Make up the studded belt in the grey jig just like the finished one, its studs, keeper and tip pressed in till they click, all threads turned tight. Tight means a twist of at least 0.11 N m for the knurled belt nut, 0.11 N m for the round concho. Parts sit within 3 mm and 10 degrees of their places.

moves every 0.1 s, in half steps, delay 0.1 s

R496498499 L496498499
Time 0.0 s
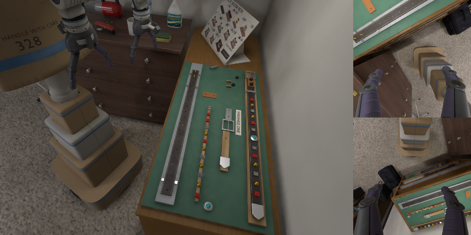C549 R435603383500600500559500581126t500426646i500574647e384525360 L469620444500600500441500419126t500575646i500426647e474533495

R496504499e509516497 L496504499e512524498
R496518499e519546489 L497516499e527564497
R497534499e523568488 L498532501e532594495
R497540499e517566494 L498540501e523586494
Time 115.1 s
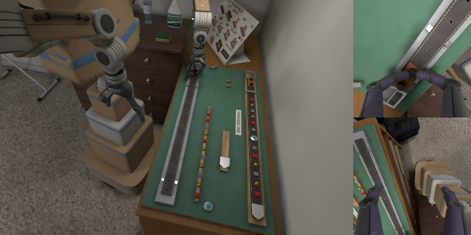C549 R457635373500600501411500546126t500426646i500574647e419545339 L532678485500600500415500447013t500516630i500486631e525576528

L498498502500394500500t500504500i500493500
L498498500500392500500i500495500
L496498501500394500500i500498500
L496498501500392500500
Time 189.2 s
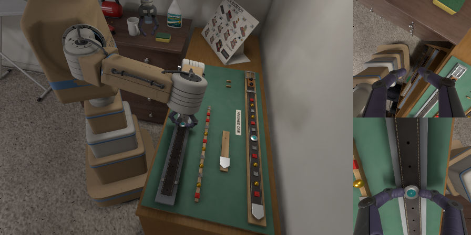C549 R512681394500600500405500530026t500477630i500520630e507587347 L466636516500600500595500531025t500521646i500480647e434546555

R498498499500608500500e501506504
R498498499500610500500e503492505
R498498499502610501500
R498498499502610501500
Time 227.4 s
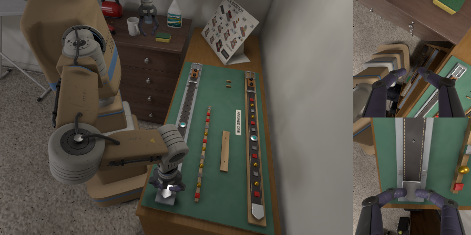C549 R497679319500600500598500480013t500483630i500513630e454585300 L466635516500600500595500531025t500521646i500480647e434546555

Rt500504500i500495500
Rt500504500i500495500
Rt500504500i500495500
Rt500504500
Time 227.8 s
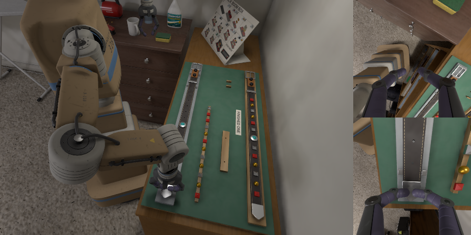C549 R497679319500600500598500480003t500488630i500507631e454585300 L466635516500600500595500531025t500521646i500480647e434546555

R497498501t500505500
R497504501t500505500
R497510501t500505500
R499514502t500502498i500496498
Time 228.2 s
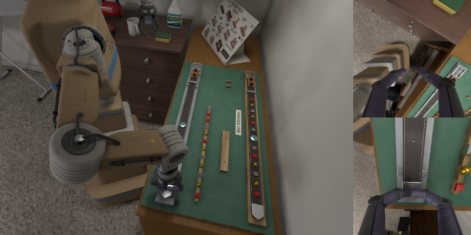C549 R497680319500600500598500480000t500492631i500506631e454585300 L466635516500600500595500531025t500521646i500480647e434546555

R499516502t500503497i500492496
R500522500t500507495i500485492
R498524499t500511493i500480488
R496522501t500511495i500482490
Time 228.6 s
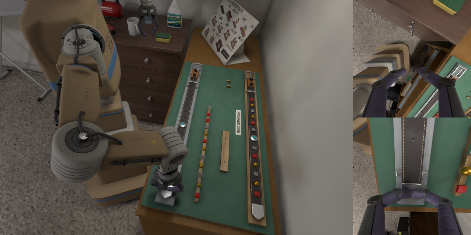C549 R497681319501600500598499480000t500493627i500504627e455585300 L466636516500600500595500531025t500521646i500480647e435546555

hold
hold
R498514499t500508497i500485493
R498504499t500500501i500497499
R497486501t500490503i500511503
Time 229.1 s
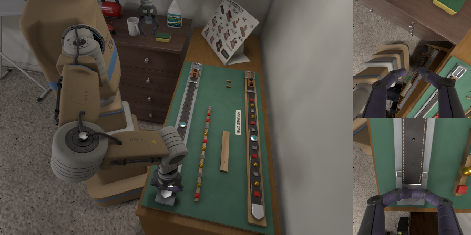C549 R497681320500600500598500480000t500493626i500504627e455585300 L466636516500600500595500531025t500521646i500480647e435546555

R496468501t500486504i500517504
R496466501i500515503
R497476501t500494501
R499486502
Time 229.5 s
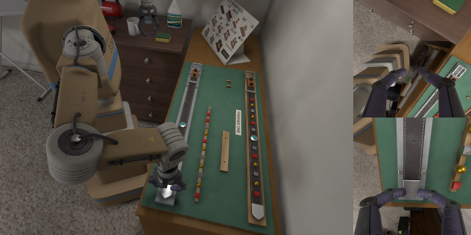C549 R497676319501600500598500480022t500480630i500518631e453585300 L466635516500600500595500531025t500521646i500480647e434546555

R497494501
hold
hold
hold
R497502501
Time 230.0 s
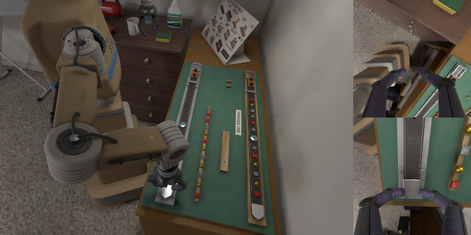C549 R497676319500600500598500480025t500479630i500520631e453585300 L466635516500600500595500531025t500521646i500480647e434546555

R497508501
R497512501
R497510501
R499504502500500500500
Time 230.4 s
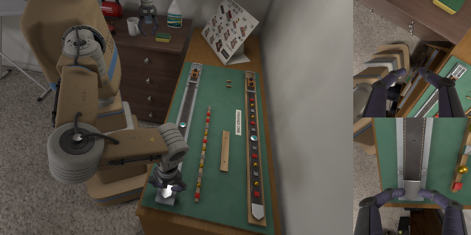C549 R497678319500600500598500480025t500479630i500520631e453585300 L466635516500600500595500531025t500521646i500480647e434546555

hold
R497498501
hold
Rt500507500i500495500
hold
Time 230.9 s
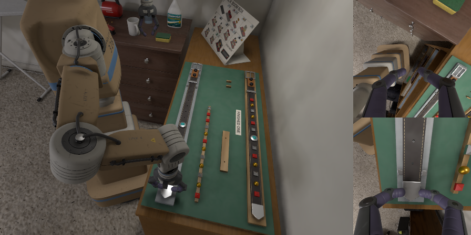C549 R497679319500600500598500480025t500479630i500520631e454585300 L466635516500600500595500531025t500521646i500480647e434546555

Ri500495500
Rt500503500i500494500
Rt500502500i500495500
Rt500502500i500494500
